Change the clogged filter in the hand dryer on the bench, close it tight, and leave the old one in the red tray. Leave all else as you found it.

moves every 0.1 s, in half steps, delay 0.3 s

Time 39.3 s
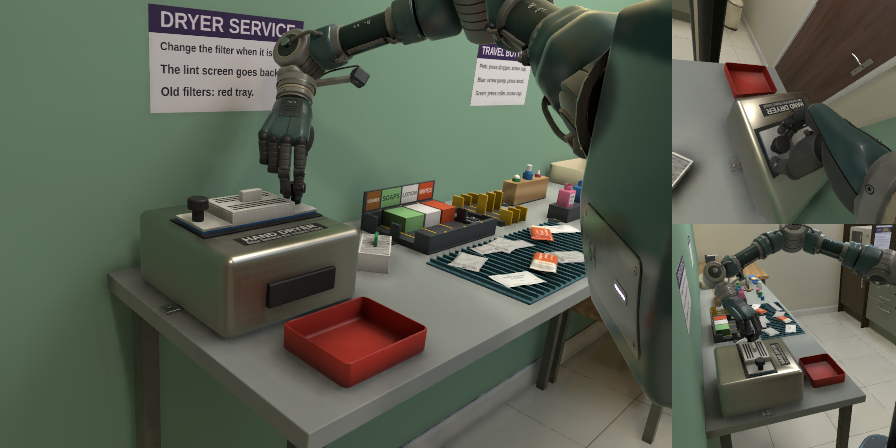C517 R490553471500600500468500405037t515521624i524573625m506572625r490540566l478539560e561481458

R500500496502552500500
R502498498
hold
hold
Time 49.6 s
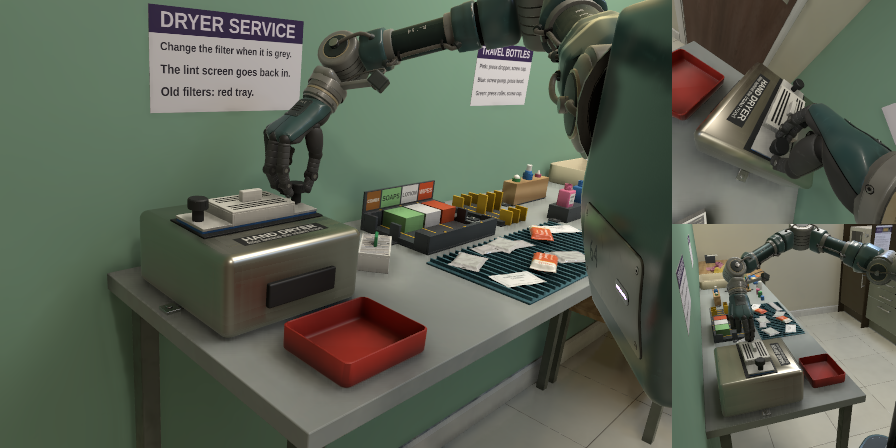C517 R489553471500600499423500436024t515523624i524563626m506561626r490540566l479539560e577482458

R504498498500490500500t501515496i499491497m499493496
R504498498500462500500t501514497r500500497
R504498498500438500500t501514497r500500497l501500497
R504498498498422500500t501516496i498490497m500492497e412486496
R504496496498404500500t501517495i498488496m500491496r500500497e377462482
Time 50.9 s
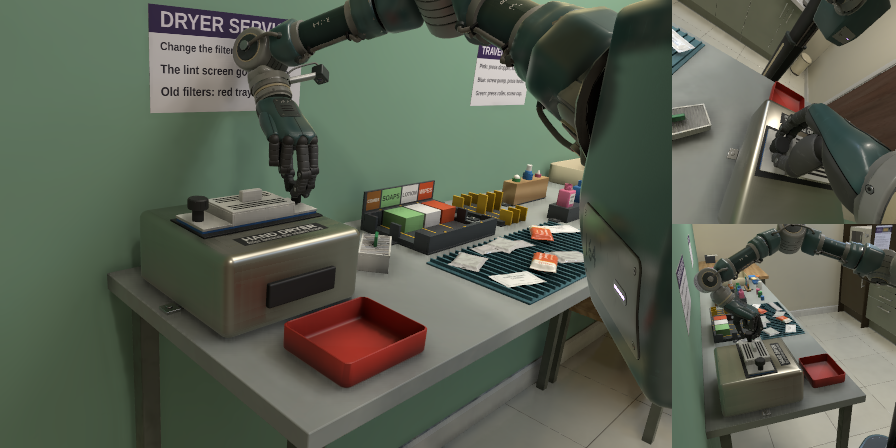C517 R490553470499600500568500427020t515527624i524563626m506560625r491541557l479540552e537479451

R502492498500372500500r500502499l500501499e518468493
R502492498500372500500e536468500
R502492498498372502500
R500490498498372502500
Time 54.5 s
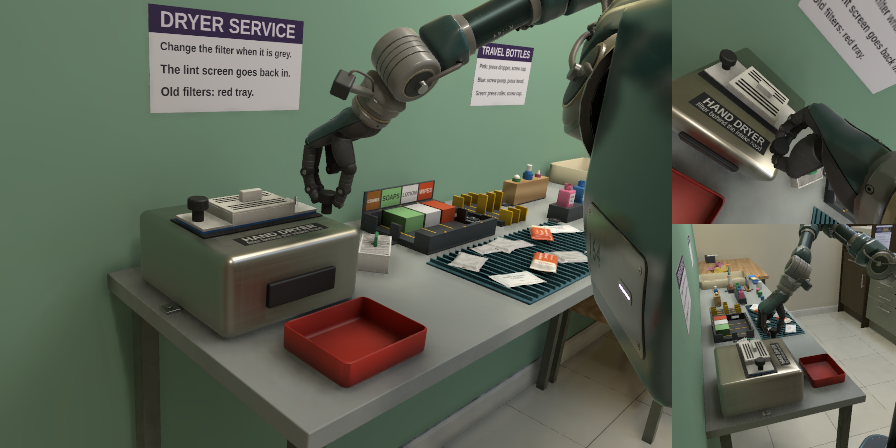C517 R503554456500600500428500569020t515525624i523561625m506559625r490543556l478542550e594467448

hold
R502502498
hold
hold
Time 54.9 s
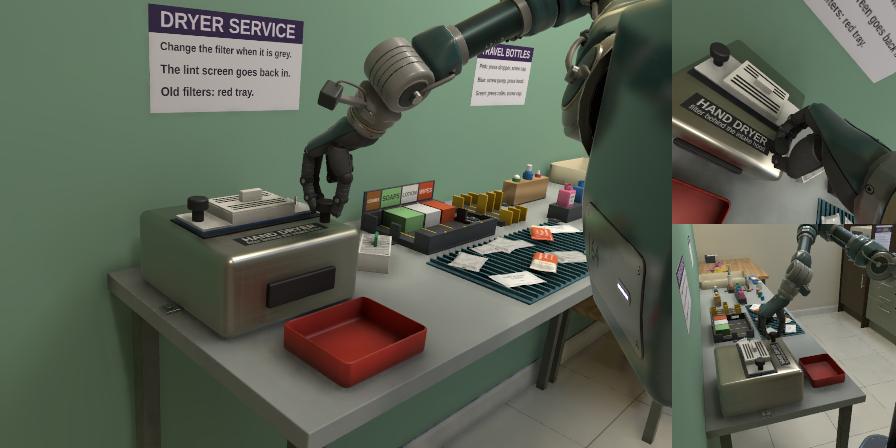C517 R503556456500600500432501573020t514525624i523562625m506560625r490543556l478542550e592470450

hold
R502500498
R502502498
R502504498
R500504496
hold
R500500498502500502500
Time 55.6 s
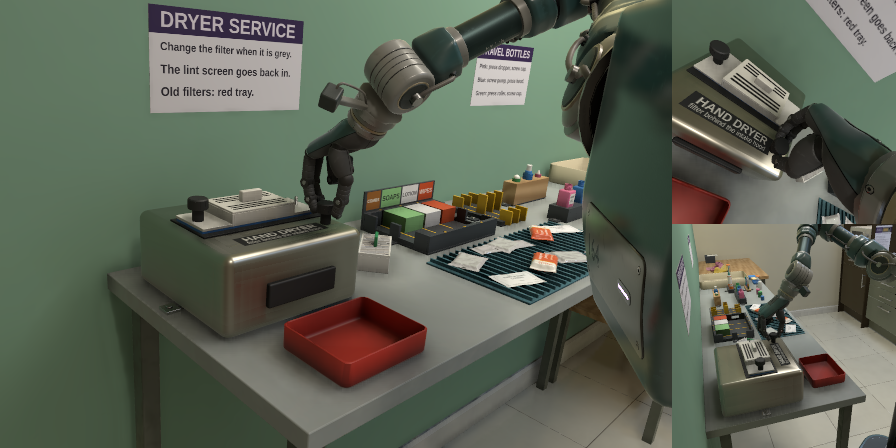C517 R503557456501600500432501573020t514525624i523562625m506560625r490543556l478542550e592470450

hold
hold
hold
R502498496t501507499i499495499m500498500
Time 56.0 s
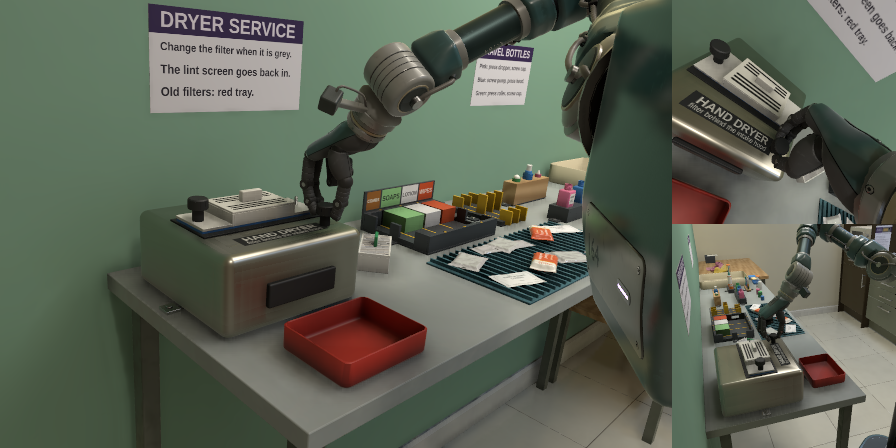C517 R503558456500600500432500573020t514525624i523562625m506560625r490543556l478542550e592470450

R502496496t501500500i500499500m500499500
Rt500499500i500501500m500501500
R500496498t500499500i500502500m500502500
R500496498t500498500i500502500m500503500
R500490498t500497500i500503500m500503500
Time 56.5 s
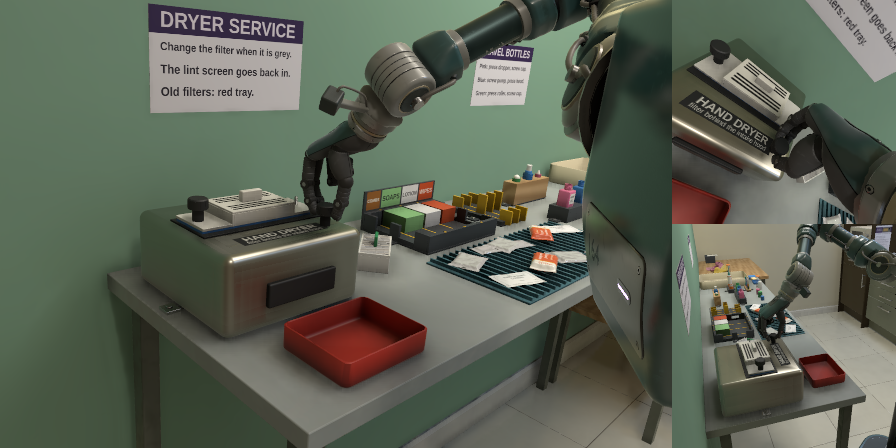C517 R503557456500600500432500573022t515524624i524562626m506560626r490543556l478542550e592470450

R502472498t500493500i500509500m500511500r500498504l500499503
R502450498t500496500r500499504
R502440496t500499500r500498507l501498506
R500444496t500502500l500499503
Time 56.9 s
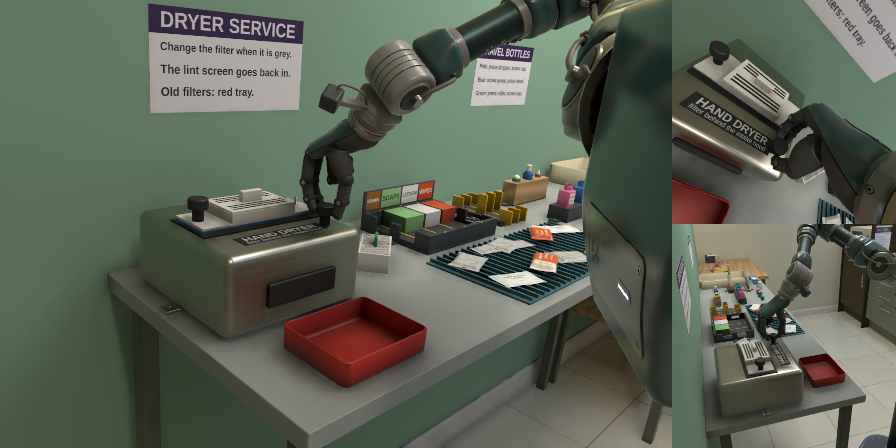C517 R503555456500600500432500573031t515520624i524567626m506565626r490543556l478542551e593468449

R500466498r500500504e505476482
Rr500500502l500500502
Rr500500502
hold
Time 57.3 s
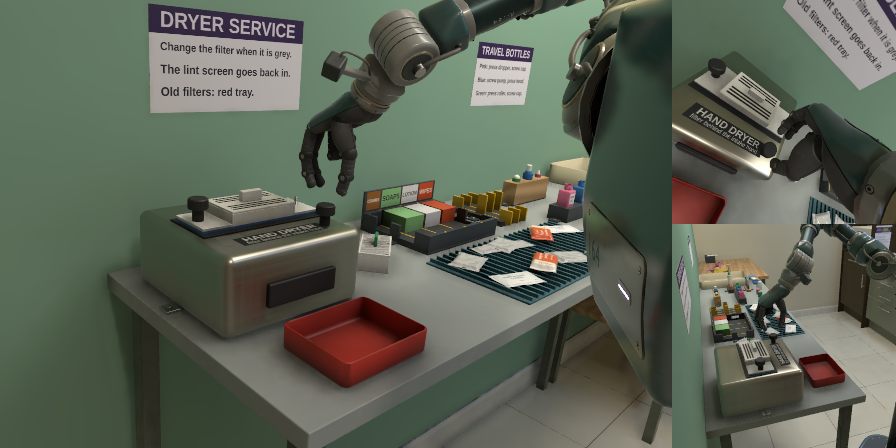C517 R503545455499600500432499573039t515519624i524573626m506573626r490541563l478540556e595462444

Rr500499502l500500502
Re507516508
R502498498e517544519
Re524568528
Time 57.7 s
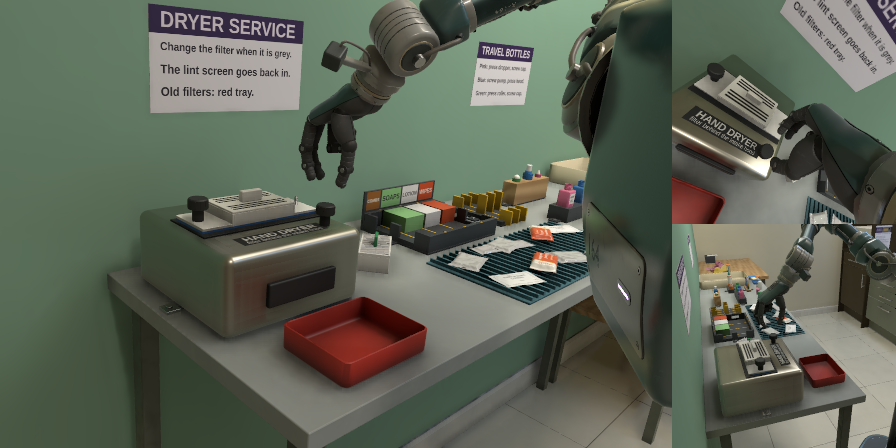C517 R503545456499600500432499573038t515520624i524573626m506573626r490541565l478540558e595461444

R500498500500502500500l501499501e522576531
R500496498e518572527
Re514568523
Re513564519
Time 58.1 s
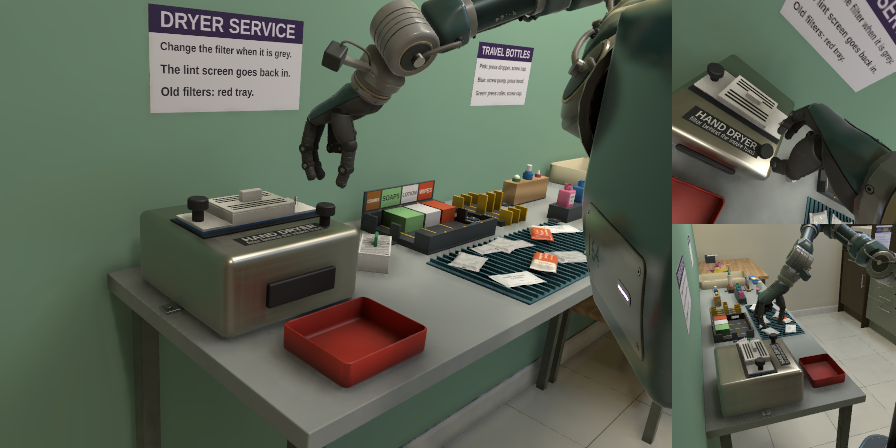C517 R503545456500600500432500573038t515520624i524573626m506573626r490540566l478539559e599472449

Re509558515
R500498500502500500500e507552512
Re505548510
Re501544508
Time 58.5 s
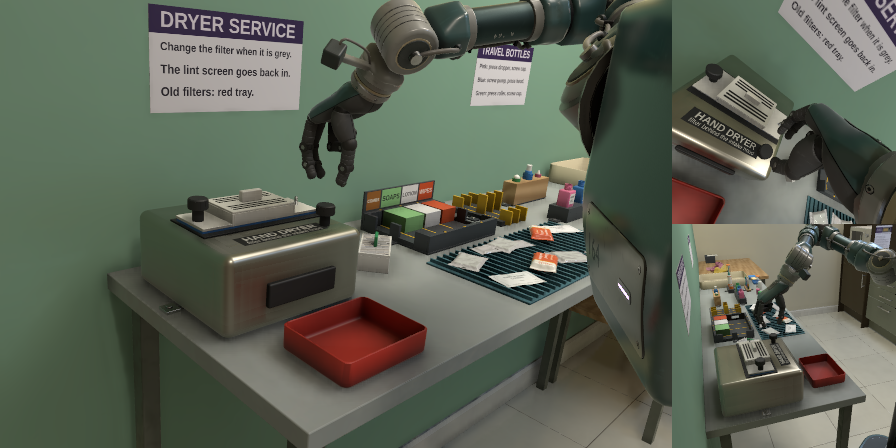C517 R503544456500600500432500574038t515520624i524573626m506573626r490540566l479539560e601486453

Re500538506
Re504538506
Re500534504
Re502532504
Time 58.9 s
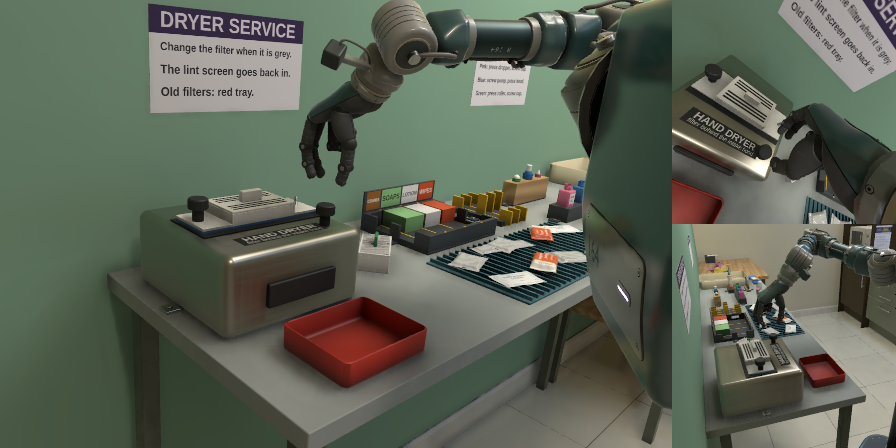C517 R503544456500600500432500573038t515520624i524573626m506573626r490540566l479539560e601495455

R502498498e500528502
Re500528502
Re498528502
Re498528502
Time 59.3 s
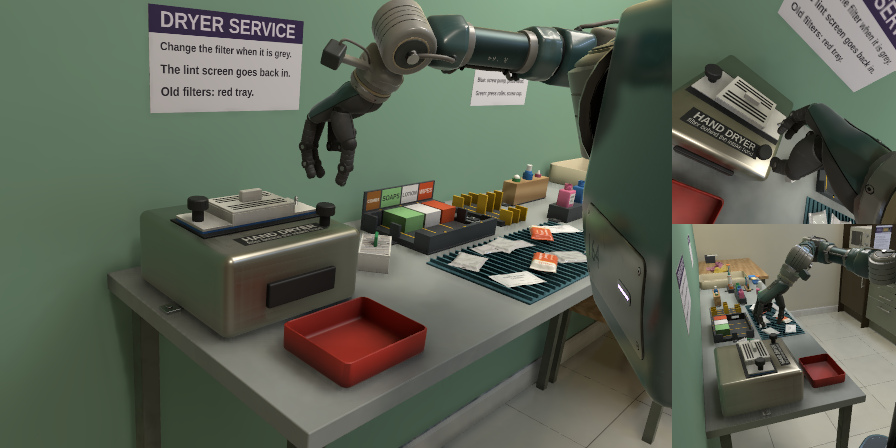C517 R503545456500600500432500573038t515520624i524573626m506573626r490540566l479539560e601502456

hold
R502498498
hold
hold
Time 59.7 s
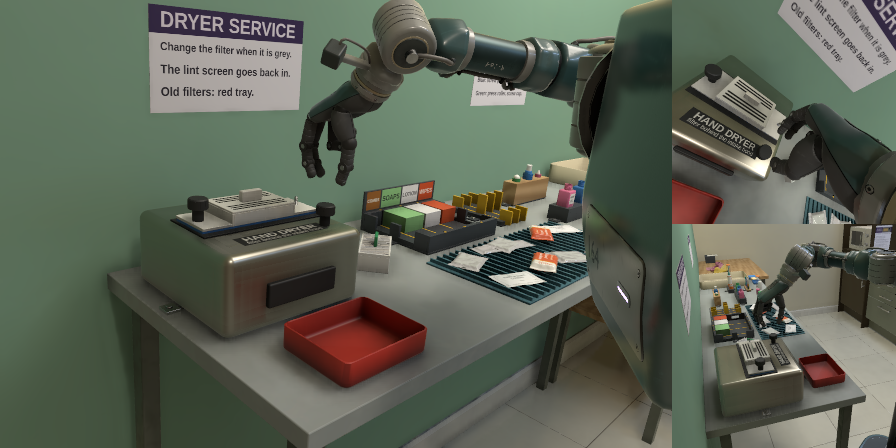C517 R503545456500600500432500573038t515520624i524573626m506573626r490540566l479539560e600507456

R500498498
hold
R502498498502502500500
R502498498
R502498498
Re502528498
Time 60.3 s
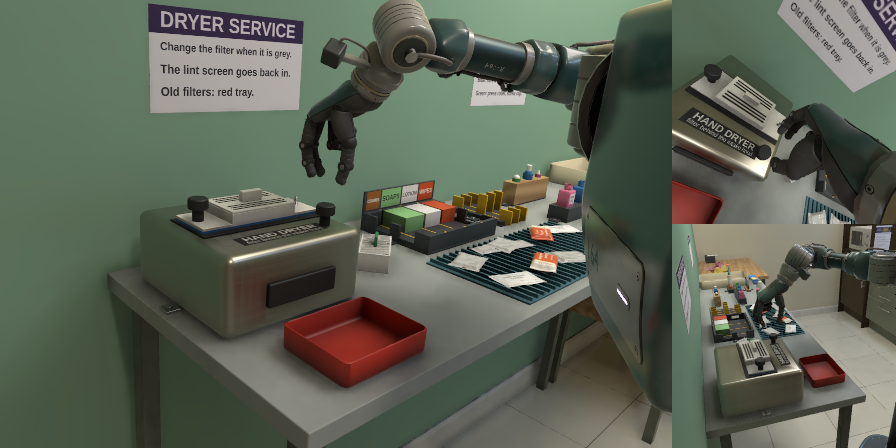C517 R503544456500600500432500574038t515520624i524573626m506573626r490540566l479539560e600507456

Re502528498
Re480614499
hold
hold
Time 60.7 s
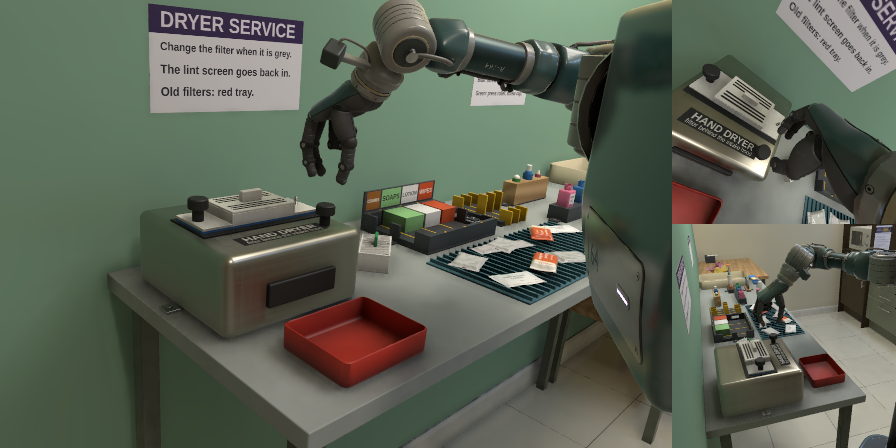C517 R503544456500600500433500574038t515520624i524573626m506573626r490540566l479539560e600508456

hold
hold
R494498494500522500500
R486498493500546502500
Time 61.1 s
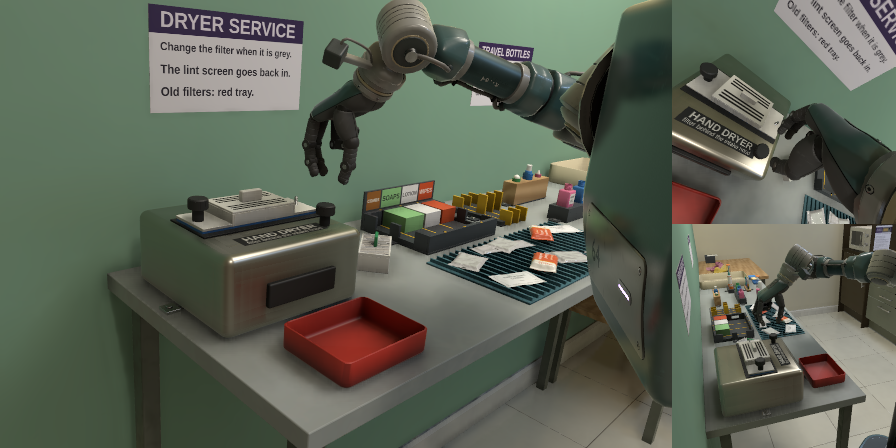C517 R503544456500600500432500573038t515520624i524573626m506573626r490540566l479539560e597520456

R473498488500572502500
R467500486500592502500
R463500484500604502500
R463502486500608502500e364408501
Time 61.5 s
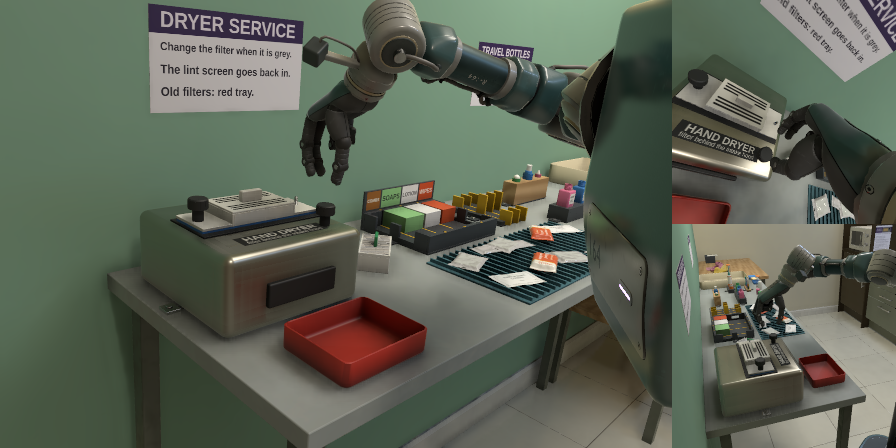C517 R500544455500600500455500589038t515520624i524573626m506573626r490540566l479539560e588512460

R463500486500610502500e369416487
R465498486502610500500e376424474
R467500484502610500500e387434465
R467500484502610500500e403448462
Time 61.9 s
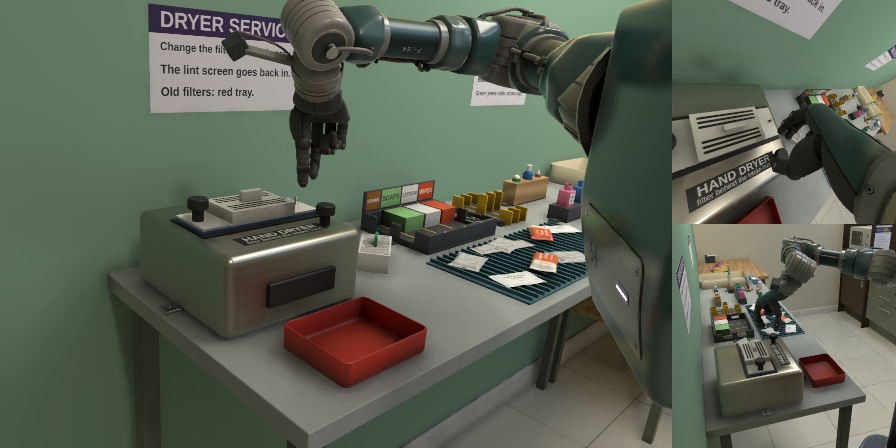C517 R493545453500600500527500596038t515520624i524573626m506573626r490540566l479539560e561493461

R467500486500612502500e417466463
R469500486500610502500e430484469
R469500486500610502500e442498476
R469500484502610500500e453508481
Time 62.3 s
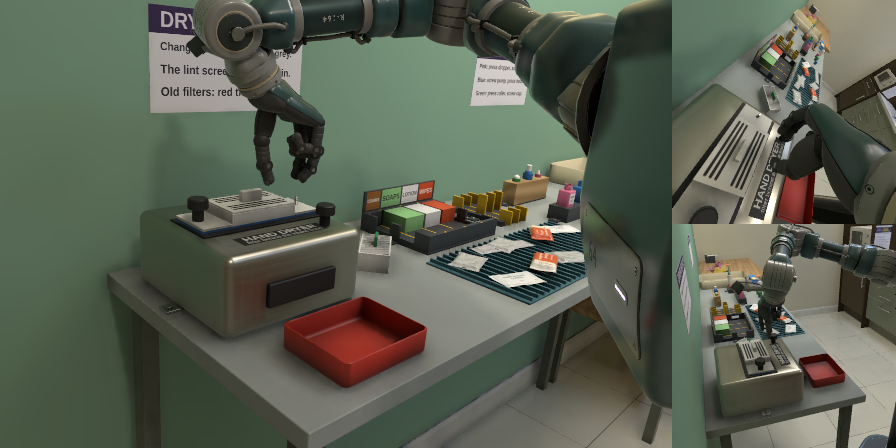C517 R484545450500600500591500541038t515520624i524573626m506573626r490540566l479539560e540482453

R467500484502610500500
R467502484502610502500
R467500484502610502500
R469500484502610502500
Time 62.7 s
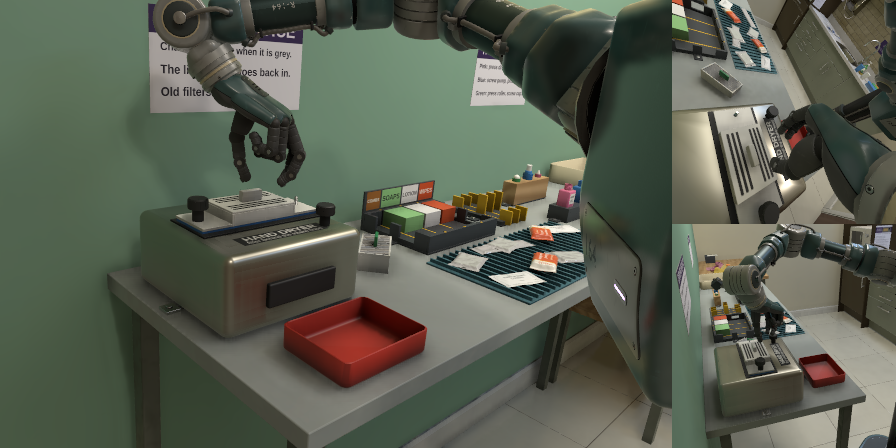C517 R478545447501600500597499475038t515520624i524573626m506573626r490540566l479539560e531482449

R469500484502610502500
R469500484502610504500e542522527
R469498484502610504500e558532534
R469498484502610504500e568522532
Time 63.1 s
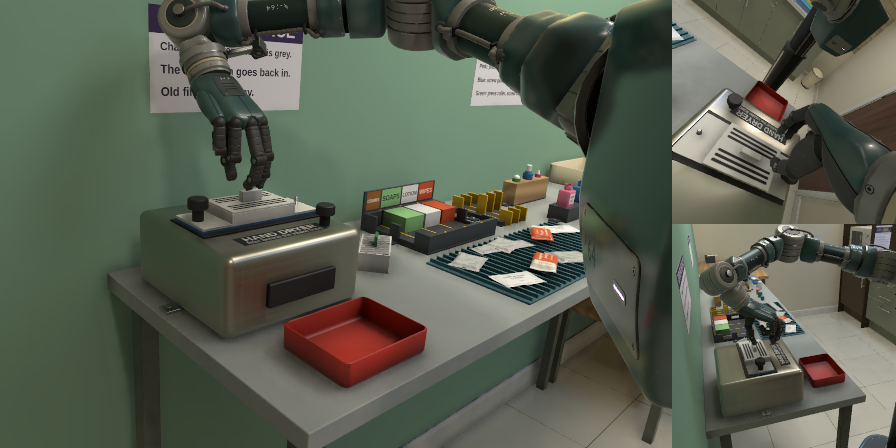C517 R470545445501600500543500410038t515520624i524573626m506573626r490540566l479539560e532486451

R467498484502610504500e570518527
R467498482502608504500e570518523
R471498484502594504500
R477502487502576504500
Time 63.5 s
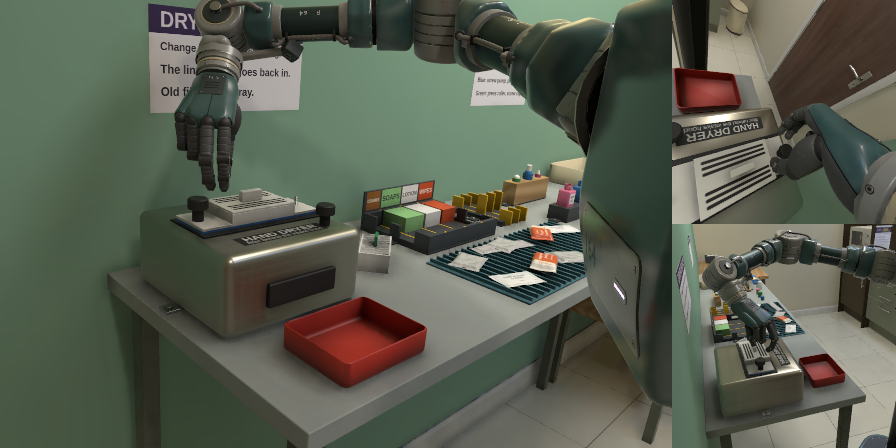C517 R464545443501600500478500402038t515520624i524573626m506573626r490540566l479539560e545490457

R485516489502554504500
R491532491500536502500e516520507
R498540494500520502500e508522505
R500538496e502520504
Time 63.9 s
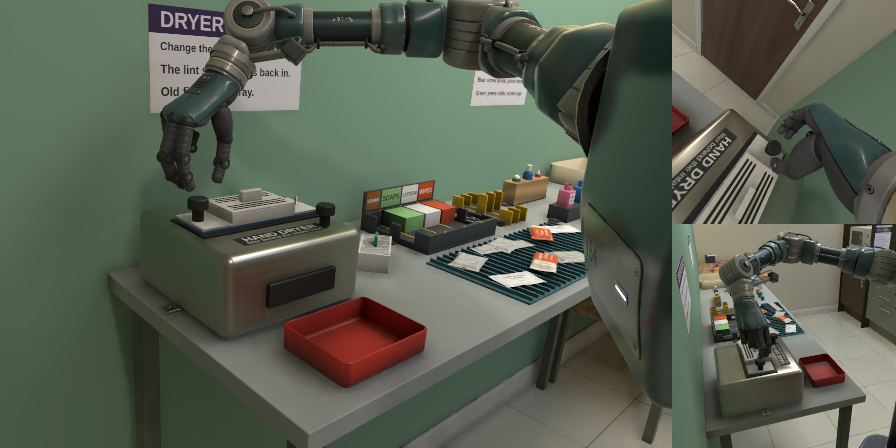C517 R458547441500600500428500431038t515520624i524573626m506573626r490540566l479539560e554492459

R502522498
hold
hold
hold
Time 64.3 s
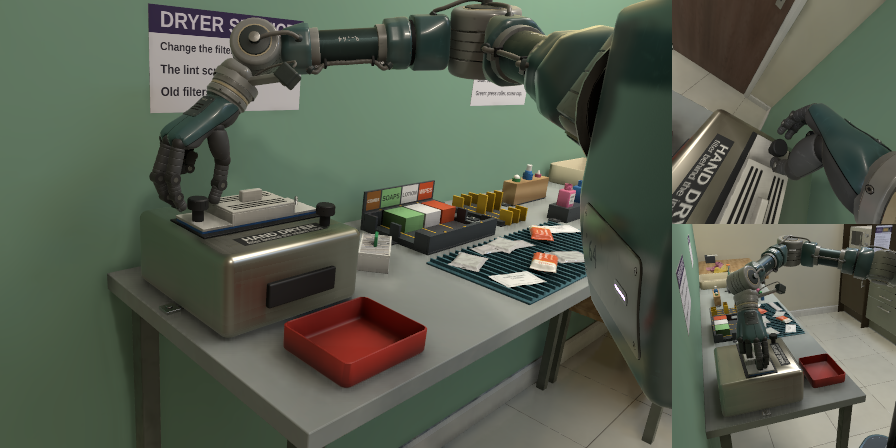C517 R458553441500600500424500435038t515520624i524573626m506573626r490540566l479539560e555495460

hold
Rt500503500i500496500m500497500
Rt500505500i500494500m500494500
Rt500505500i500494500
Rt500505500i500494500m500494500
Rt500499500i500494500m500494500
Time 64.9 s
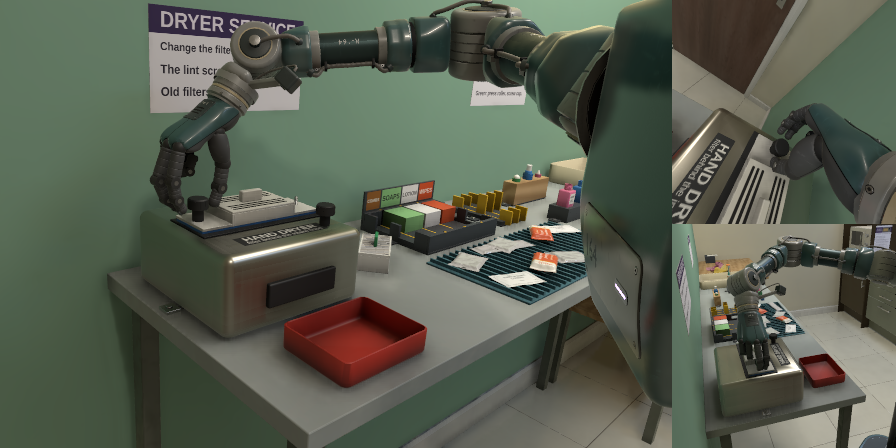C517 R458553441500600500424500435035t515521624i524571626m506571626r490540566l479539560e555495460

Rt500499500i500494500m500494500
Ri500493500m500494500
Ri500493500m500499500
Rt501509498i499496498m500496498r500500499l500500499
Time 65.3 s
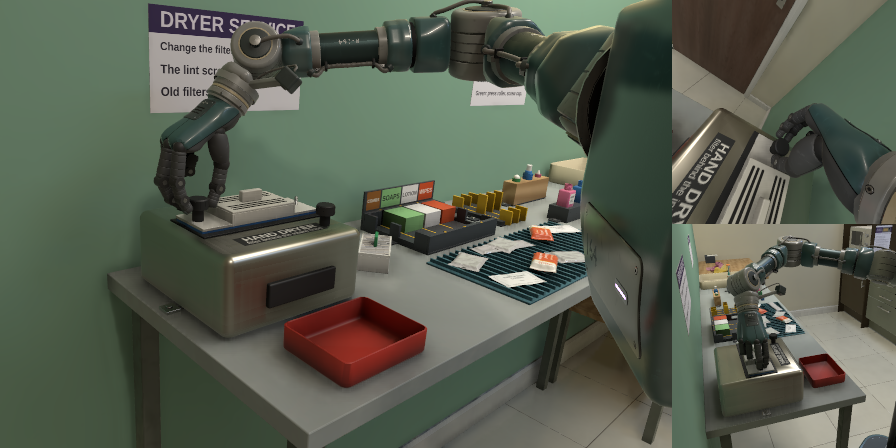C517 R458553441500600500424499435025t515523625i524563626m506563626r490540566l479539560e555495460

Rt502523494i498491496m500491495r500500497l500500498
Rt503528492i498489495m500488494l501500497
Rt502525492i498488495r500500497
R502498496500492500500t502525492i498487495m499488494r500500497l501501497
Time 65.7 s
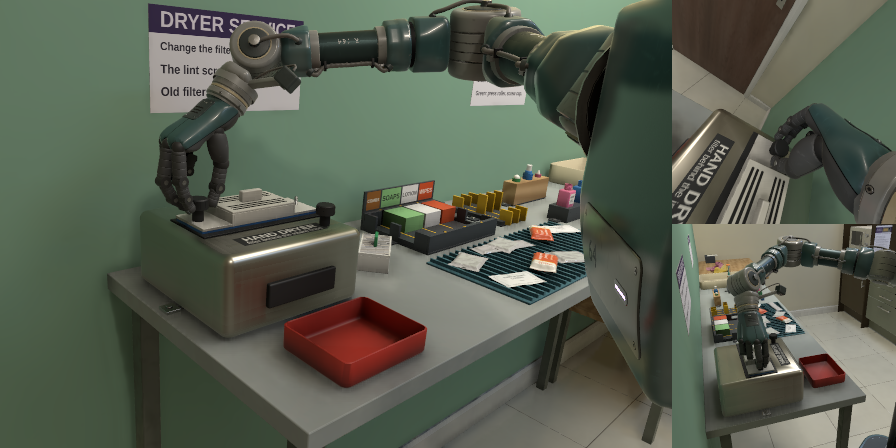C517 R458553440500600500424500435021t515525624i524560626m506561625r490540565l479539559e555495460

R502498496500456498500i497487495r500500497e462512495
R502498496500414498500r500500497l500500498
R502498498498386498500r500500497l500500498
R502496498498376500500t502528490i497485494m500486494l500500498
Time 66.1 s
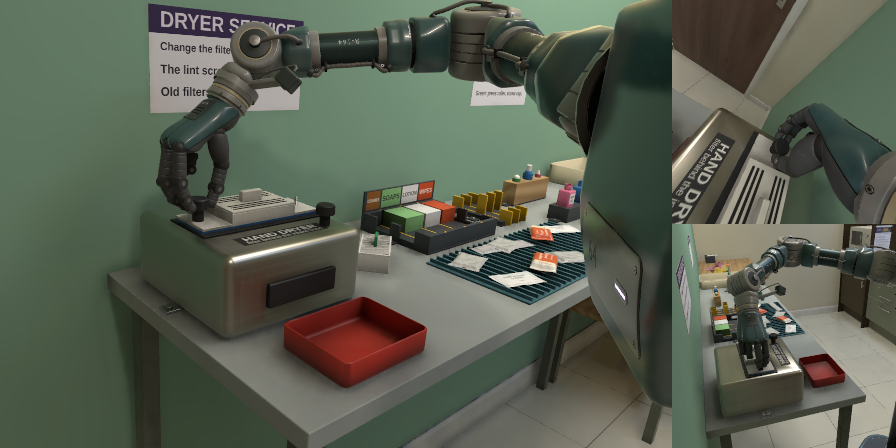C517 R458553441500600500427500432019t515526624i524560625m506561625r490540562l479539556e553496460

R502496498498374500500t502531488i497483493m500485493r500501497l500501498e378500450
R502496496498374498500t502534486i497481492m500483492l500501498
R500496496498374498500t501533487
R500496496498372498500r499501499l500501499
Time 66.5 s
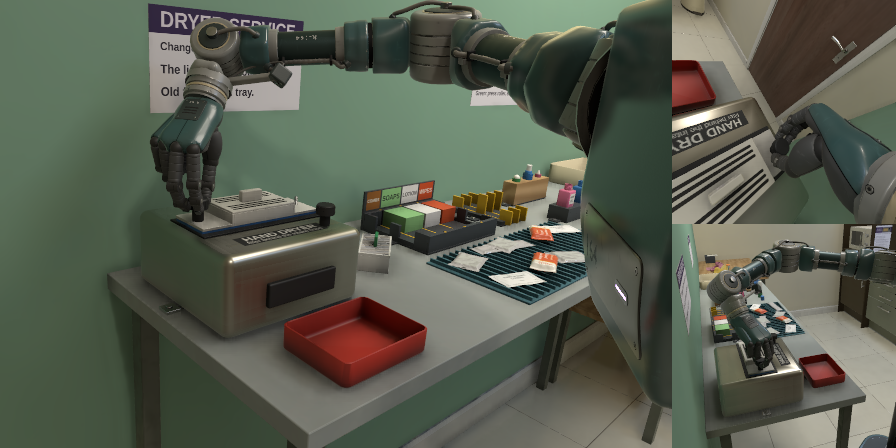C517 R458553440499600500506500400019t516527624i524561625m505561625r491540559l479540553e532497453

R502496496498372498500l500501499e430482440
R500494496500372498500e446460445
R500494498500374500500r500502499l500501499
R500494498500372500500e491460481
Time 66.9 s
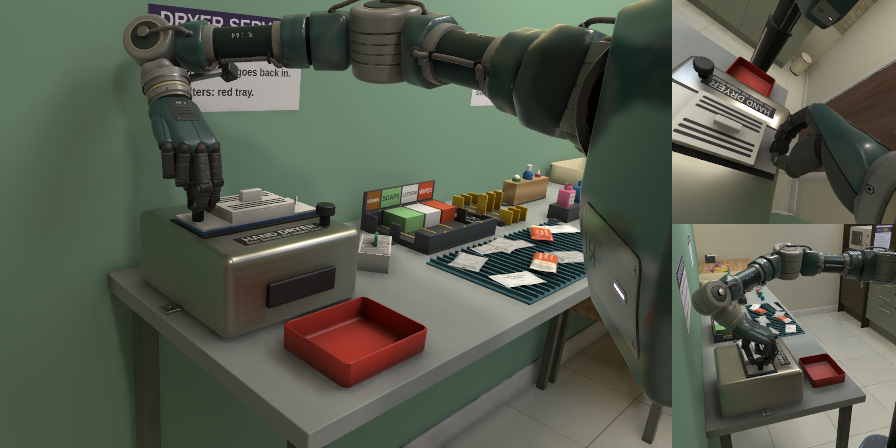C517 R458553440500600499581500441019t516527624i525560625m506561625r490541557l478541552e515496442

R500494498500372500500
R500494496500372500500
R500492496500372500500
R498492496500372500500e550466529
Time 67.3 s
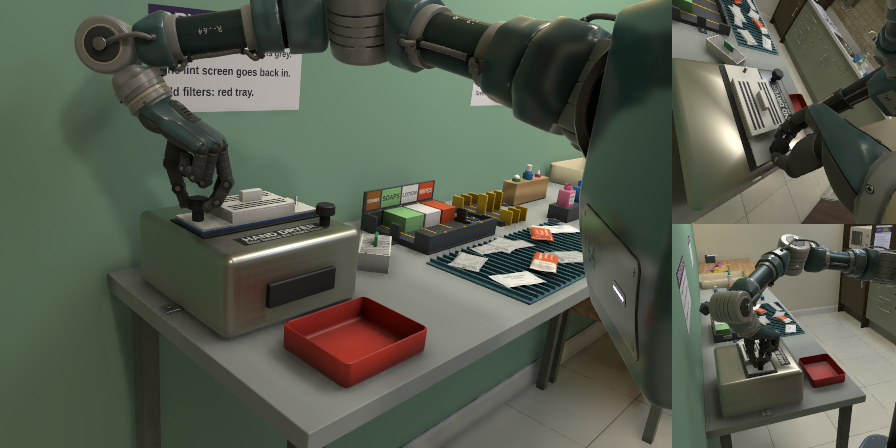C517 R459553440500600499599500514019t516527624i525561626m506561625r490543556l478542551e512488438

R498492496500372502500e563480540
R498492494498372502500
R500492494498372502500e592514558
R500492494498372502500e604530561
